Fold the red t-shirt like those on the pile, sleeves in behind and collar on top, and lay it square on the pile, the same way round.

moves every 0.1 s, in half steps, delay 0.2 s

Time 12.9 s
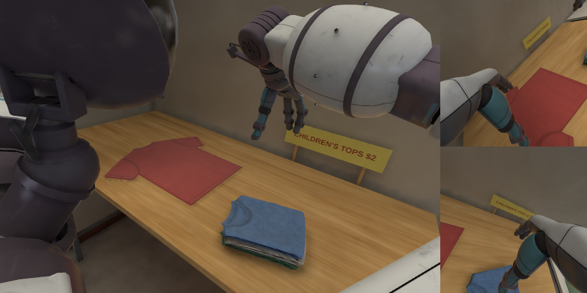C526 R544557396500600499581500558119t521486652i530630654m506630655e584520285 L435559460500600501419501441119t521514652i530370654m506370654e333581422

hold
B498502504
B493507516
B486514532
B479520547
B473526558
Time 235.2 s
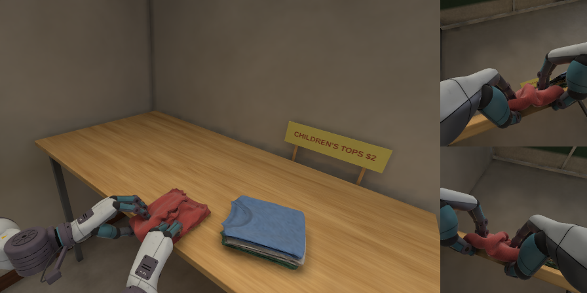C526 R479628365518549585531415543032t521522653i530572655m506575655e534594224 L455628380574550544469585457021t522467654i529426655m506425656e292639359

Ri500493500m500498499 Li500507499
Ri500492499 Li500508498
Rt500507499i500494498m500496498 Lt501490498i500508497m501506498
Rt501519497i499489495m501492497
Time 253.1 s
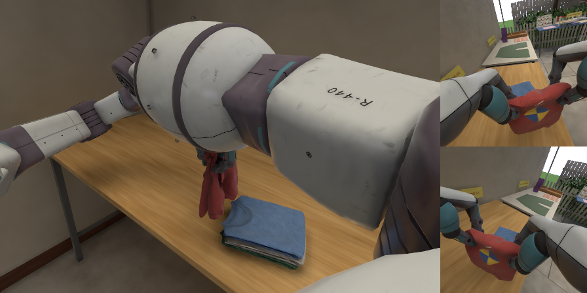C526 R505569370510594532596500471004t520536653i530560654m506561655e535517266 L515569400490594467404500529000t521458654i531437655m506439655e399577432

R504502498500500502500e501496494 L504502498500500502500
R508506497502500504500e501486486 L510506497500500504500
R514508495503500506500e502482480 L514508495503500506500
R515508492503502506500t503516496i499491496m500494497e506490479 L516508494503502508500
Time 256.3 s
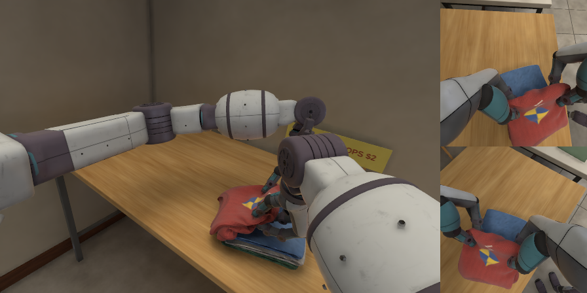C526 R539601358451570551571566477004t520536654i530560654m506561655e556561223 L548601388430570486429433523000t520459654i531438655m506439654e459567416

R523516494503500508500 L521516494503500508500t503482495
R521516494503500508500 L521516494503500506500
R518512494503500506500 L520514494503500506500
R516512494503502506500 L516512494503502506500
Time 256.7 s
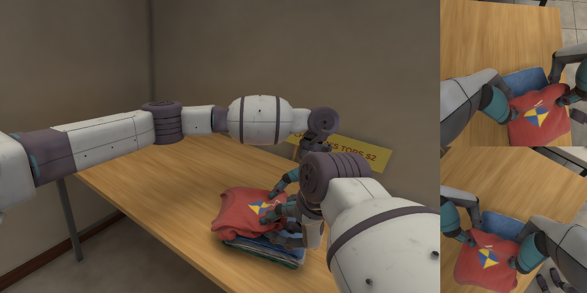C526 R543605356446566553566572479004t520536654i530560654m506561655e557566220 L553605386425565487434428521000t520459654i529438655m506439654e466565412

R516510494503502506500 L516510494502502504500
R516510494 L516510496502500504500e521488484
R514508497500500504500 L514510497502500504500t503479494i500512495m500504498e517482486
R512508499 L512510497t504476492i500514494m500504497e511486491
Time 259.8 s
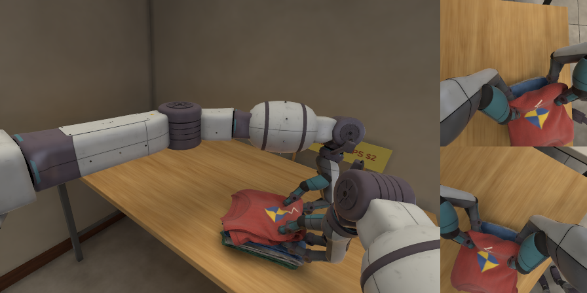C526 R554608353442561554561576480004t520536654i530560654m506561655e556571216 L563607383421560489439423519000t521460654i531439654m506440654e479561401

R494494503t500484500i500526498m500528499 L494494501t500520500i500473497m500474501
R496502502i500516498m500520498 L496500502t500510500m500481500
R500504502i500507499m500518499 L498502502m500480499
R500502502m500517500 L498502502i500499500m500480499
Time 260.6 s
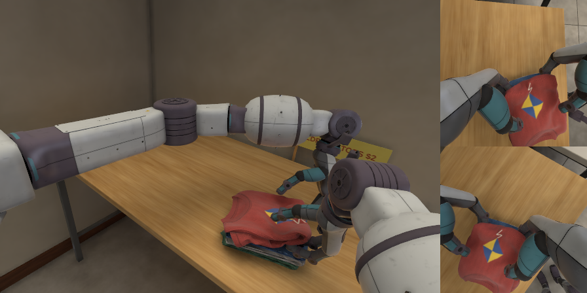C526 R551604354442561554562576480059t521518653i530597655m507598652e557569217 L560602384422561489438424519059t521482653i530402654m507403652e476560404

R498502502m499508502 L498504504m499489502
R498502502m499506502e500496498 L498504502m498491502
R498502502m499504502e500496498 L498504502m498493502e498490500
R498500500m499501501e500498498 L498502502m498495502e498484500
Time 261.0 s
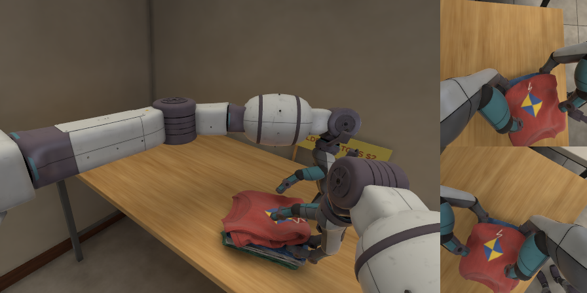C526 R551603354442561554562576480061t521519653i530597655m507603654e557568217 L559601384422561489438424519061t521481653i530402654m507398654e476559404

R502500498m499499500e500502496 L502502504m498497501e504484498
R506500497m499497500e499502494 L508502503m499500500e507486493
R512500495m499497500e499502494 L512502501m499501500
R513498493m499497500e499500494 L516500500m499501500
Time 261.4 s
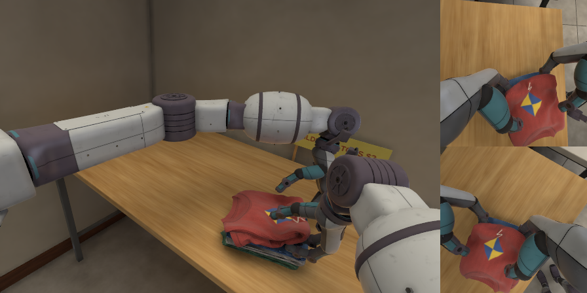C526 R550603354442561554562576480062t521519653i530597655m506604656e557567217 L559601384422561489438424520062t521481653i530402654m506395656e475557404

R515496490m500496499e501496488 L520498500m500502500
R519496488 L522498500m500502500
R523496486 L526498497
R527498485m501499500 L530498497m500502499
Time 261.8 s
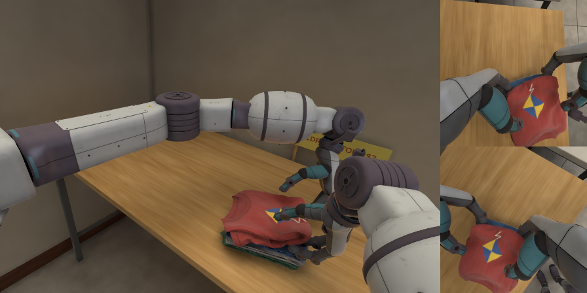C526 R553602352442561554561576480060t521519653i530597655m505600655e557567215 L562600384421560489439423519060t521481653i530402654m505399655e478555402

R528500483500500498500 L532500497500500496500m501502499
R530500481497500494500 L534500499499500492500m501502499
R526498481497500490500 L532498499497500490500
R524496483497500486500 L530496501497500488500m500501500
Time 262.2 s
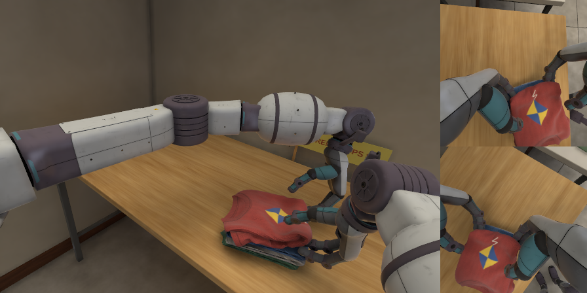C526 R558602349442561554562576480058t521519653i530597655m506598655e557567213 L569600384422561488438424519059t521481653i530402654m505401655e484555396

R521490484494500482500 L526492501496500482500
R519484486494500479500 L524484502494500479500
R513476489494500477500 L517476504492500477500e480488522
R509472489492500477500 L512470503492500477500
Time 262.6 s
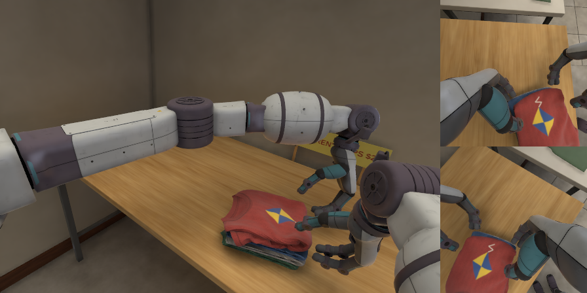C526 R564601345448568552569569478058t521519653i530597655m506598655e557564210 L576599383428568487431431521058t521481653i530402654m506403654e486555393

R503468494492500477500 L505468506494500477500
R498474496494500479500 L500474504494500479500
R496474498494500480500 L499474506494498480500
R496474498494500482500e498466504 L498474504492498483500
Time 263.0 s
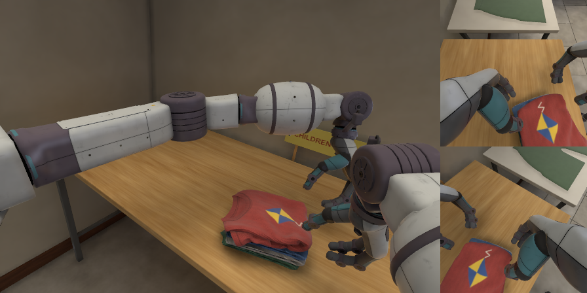C526 R567596342461578548579555475058t521519653i530597655m506598655e557556210 L579594384440578483421444525058t521481653i530402654m506403654e481553399

R496474498494500484500e497462510 L496474504494500484500
R496476498495500486500 L496476504495500486500
R496478500497500488500 L498476502495500488500e478504516
R496482500497500490500 L498484502497500490500e481508514
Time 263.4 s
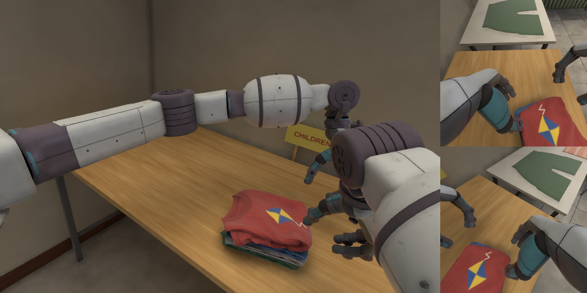C526 R566590342472585545586543473058t521519653i530597655m506598655e556549211 L579589385451585480414456527058t521481653i530402654m506403654e474553405

R498484502497500492500 L498486502497500492500e483504512
R498484502497500494500 L498484500497500494500e489502507
Le496504502
hold
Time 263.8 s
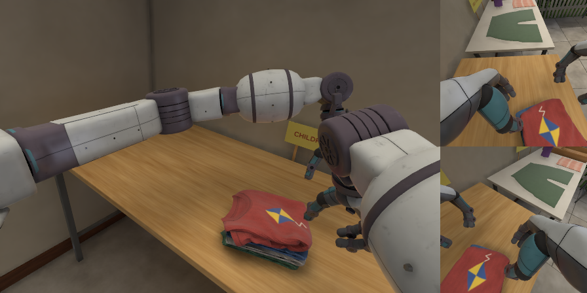C526 R566586342478588543589536472058t521519653i530597655m506598655e556545213 L579584385457588478411464528058t521481653i530402654m506403654e470554408

R502502498500500500500
hold
hold
hold
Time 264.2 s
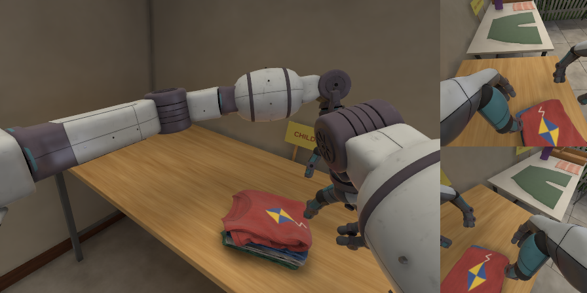C526 R566585342479588542589534471058t521519653i530597655m506598655e556544213 L579584385458588477411465528058t521481653i530402654m506403654e470554408

R494500499500500498500t500503500i500496500m500496500 L491498507500498498500t500504500i500497500m500496500
R488504497t500507500i500493500m500493500 L481496514500498496500t500507500i500493500m500493500
R482506498498502496500t500510500i500490500m500490500 L472494519501500494500t500510500i500490500m500490500
R478506498496502496500t500511500i500489500m500489500 L468494521501500494500t500511500i500489500m500489500
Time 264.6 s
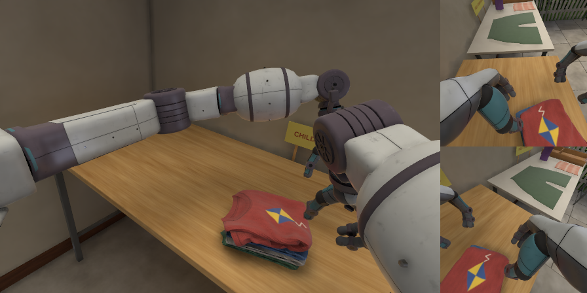C526 R565585341480589542590534471055t521520653i530595655m506595655e555544213 L578583386459588477410466528062t521483653i530401654m506401654e469554409

R474506497496500496500t500510500i500489500m500489500 L462494524501498494500t500512500i500489500m500489500
R474510497495500494500t500510500i500489500m500489500 L457494528501496494500t500511500i500490500m500489500
R472512497495502494500t500509500i500494500m500494500 L451492531501496492500m500493500e433498537
R468512497493502495500t500503500i500495500m500495500e498488516 L447490533503496492500
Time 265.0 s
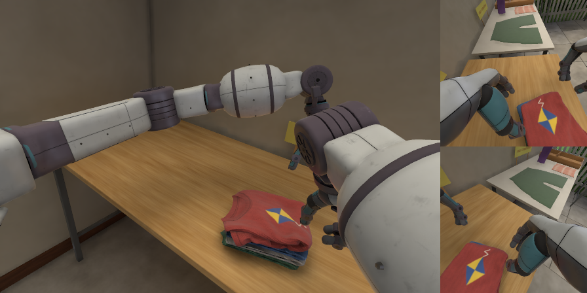C526 R560587341483590540590530470029t521533653i530582655m506582655e555544214 L571582391464591478408470527089t521497654i530387654m506387654e460555415

R464512498493502495500t500503500e497484514 L441490534503494492500i500499500
R462512498493502495500t500501499i500497499m500498499 L437488534503494490500
R461520496493504495500t501506498i500495498m500497498 L432492539503494488500
R464516500493504493500t500501500i500501500m499500500 L428490541503492488500
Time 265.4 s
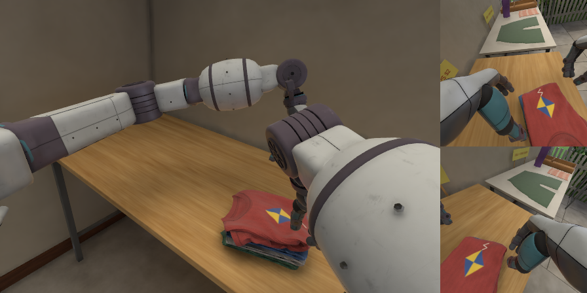C526 R553589340488592537591525467016t521539653i530575655m506576655e555541216 L559580398471593479406476522099t521502653i530382654m506382654e445555423

R460518502491502493500i500502501m500501501 L424490542503490488500
R458520502491504495500m500501501 L420490542505490487500
R456522500489504495500e494490541 L414488543507490487500
R456524502489504495500e490468543 L410490541507488485500
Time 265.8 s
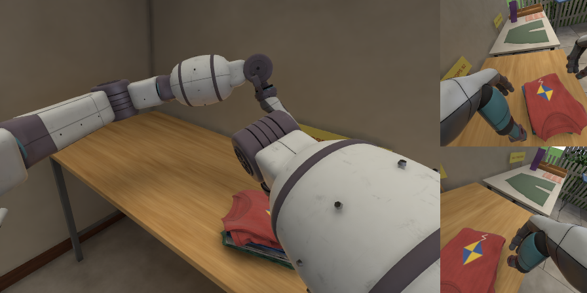C526 R545594340493594532591519464014t522541653i530575655m506575655e555541222 L544579407482596480402485516099t521502653i530382654m506382654e424557430

R454524505489504493500e483452550 L403490540507486485500
R452528505487506493500e483464554 L399492538507484485500e365502497
R454526507487506495500e482466558 L397490534507482485500e360494490
R458526506489504495500e477462557 L398490530507480485500
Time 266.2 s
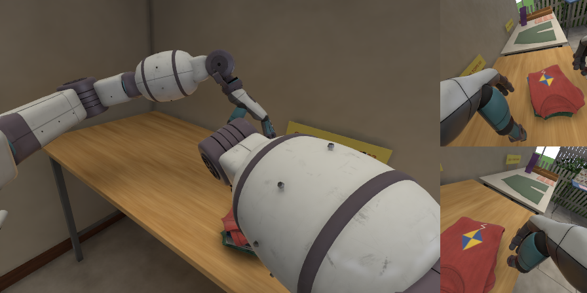C526 R536599340499597526591512460015t521540653i530575655m506575655e553535231 L525577416495599485400496505099t521502653i530382654m506382654e398559433

R464528506490504497500e481474550 L402492528509482487500
R471524509490504497500 L406494527509484487500
R477522510492504497500 L416496524507484489500
R481520512 L424496524507486491500
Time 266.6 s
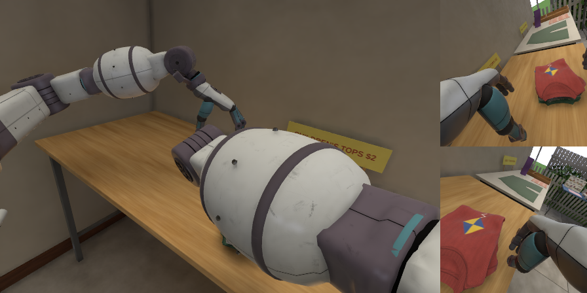C526 R528605341503598518589506456015t521540653i530575655m506575655e549529242 L504575423508599491401507492099t521502653i530382654m506382654e369558429

R485516510496502498500 L432496521507488493500
R489514507496502498500 L438496518507488493500
R491512507498502498500 L443496516505490493500
R491512507 L449496513506490495500
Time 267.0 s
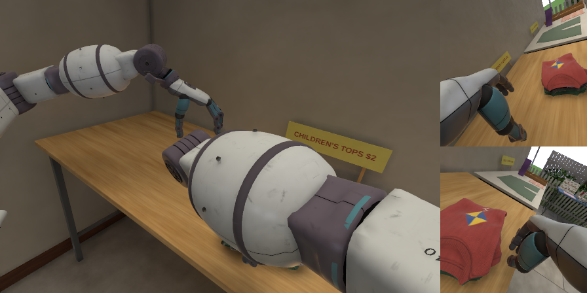C526 R524609343505599514589502454015t521540653i530575655m506575655e547530250 L488574428516599498403515482099t521502653i530382654m506382654e348558422

R493510507498500498500 L455498513504492498500
R496508504 L461500510504494498500e457506474
R498506504 L467500509504494498500e464508477
R498506502 L475500507504494498500
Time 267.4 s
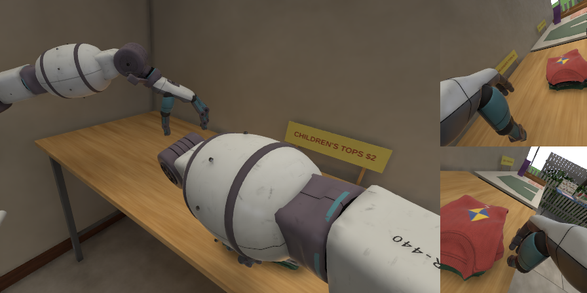C526 R522611345506599513588500453015t521540653i530575655m506575655e546531254 L477574431519598503405519476099t521502653i530382654m506382654e335558415

L486500503
hold
R500500500
hold
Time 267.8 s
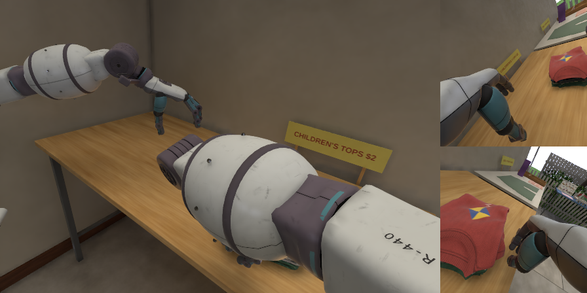C526 R522612345506599513588500453015t521540653i530575655m506575655e546532255 L473574433521598506406521473099t521502653i530382654m506382654e329558411

hold
R502500502
R504500504500502500500
R505500506
R507500505
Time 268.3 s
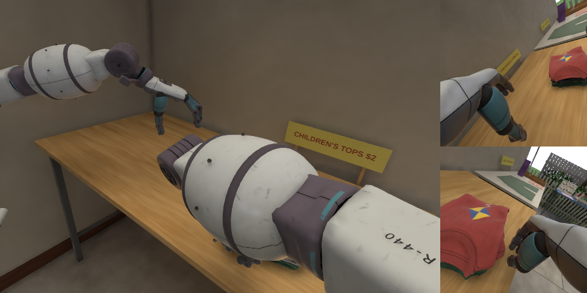C526 R522612345506599513588500453015t521540653i530575655m506575655e546532255 L473574433521598506406521473099t521502653i530382654m506382654e329558411

R507500505
R509500507
R507500509
R507500509
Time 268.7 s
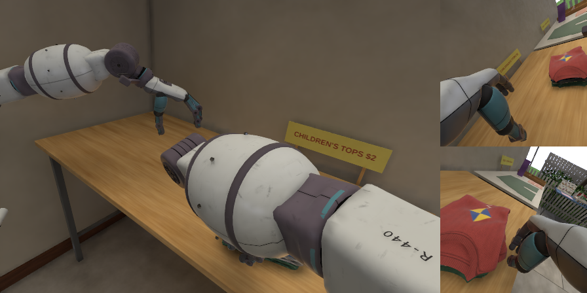C526 R523612346506599512588500452015t521540653i530575655m506575655e546532256 L473574433521598506406521473099t521502653i530382654m506382654e329558411

R507500509
R505500510
R505500510
R505500512
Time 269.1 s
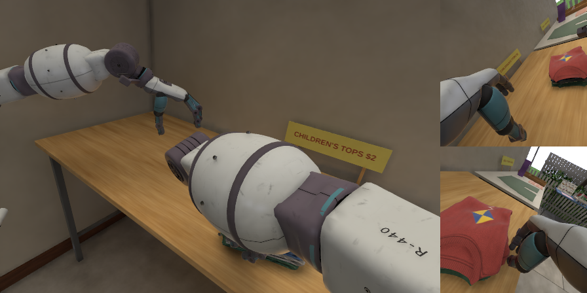C526 R525612348506599512588500452015t521540653i530575655m506575655e545532257 L473574433520598506406521473099t521502653i530382654m506382654e329558411

R505500512
R503500510e493494511
R501500510500500498500
R501498508
